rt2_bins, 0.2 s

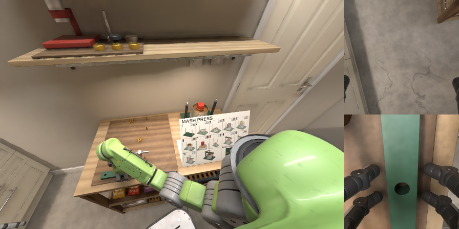R 440 77 875, 0 0 -100, -95 32 0, 49, tips 18 -32 147, 18 33 147, -18 33 146, -18 -32 147. L 421 540 956, 27 6 -96, -49 -85 -19, 126, tips 18 74 147, 18 -74 147, -18 -74 147, -18 74 147. Base. Head -28 44. Camera 105 -36 1561, 63 -34 -70, -47 -88 0

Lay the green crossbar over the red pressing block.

0 128 128 128 128 128 128 198 128 133 128 128 124 128 128 124 128 128 132 128 128 128 128 128 128 128 0 128 128 128 128 128 128 128 128 128 128 128 128 128 128 128 128 128
